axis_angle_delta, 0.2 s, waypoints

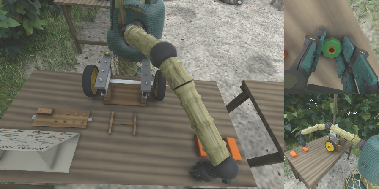R 869 -718 21, 0 0 -100, -28 -96 0, 30. Base. Camera 629 -961 768, -28 51 -82, 82 57 8

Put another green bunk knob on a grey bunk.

position: 0.0 0.0 0.1; gripper: 1.8
